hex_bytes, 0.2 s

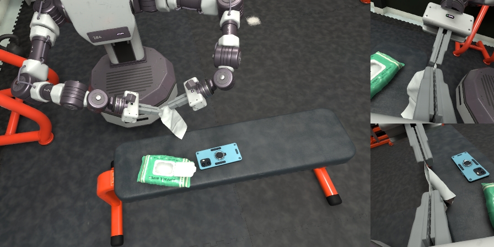R -145 755 529, 89 45 8, 9 0 -100, 1. L -112 727 529, -90 39 -19, -20 1 98, 2. Camera 1301, -6 85 53, 100 7 0

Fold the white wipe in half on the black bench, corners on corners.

88C7018758108857F8FFF7CB9087297F091E7F3FD9
